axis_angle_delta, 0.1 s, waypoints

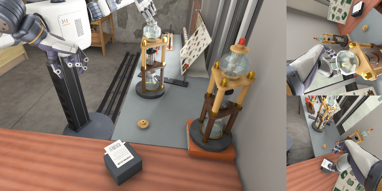R 549 -350 424, 0 0 -100, 34 94 0, 45, tips 15 16 124, 24 77 126, 6 77 125, -10 40 66, -21 39 59. L 521 202 448, 44 37 -82, -65 76 -1, 48, tips 14 -13 124, 24 -77 125, 6 -76 125, -10 -43 56, -22 -42 51. Base. Camera 1019 -638 710, -43 66 -61, 84 55 0

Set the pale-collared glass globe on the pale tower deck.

right position: 0.1 0.7 -1.0; rotation: -0.40 -0.92 -0.03 0.6; gripper: 3.9; thumb: 0.0 0.7 -0.1; index: 0.0 -0.3 0.0; middle: 0.0 -0.3 -0.1; ring: 0.0 0.0 0.0; little: 0.0 0.0 0.0
left position: 0.0 0.0 0.0; rotation: 0.70 0.72 0.02 0.5; gripper: 3.4; thumb: 0.1 -0.5 0.0; index: 0.0 0.2 0.0; middle: 0.0 0.3 0.0; ring: 0.0 0.1 0.0; little: 0.1 0.1 0.1
base: 0.0 0.0 0.0
